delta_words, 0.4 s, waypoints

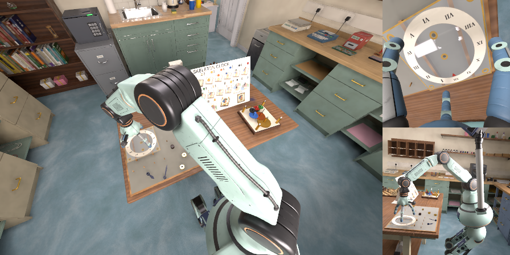R -293 612 351, 1 100 0, -87 1 50, 142, tips 0 -82 146, 71 41 147, -71 41 147. Base. Head -24 55. Camera 679, 0 82 57, 100 0 0

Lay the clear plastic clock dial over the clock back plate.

R right 3 down 18 tipaway 0t500500500i500500500m500500500 B500500500 E501500
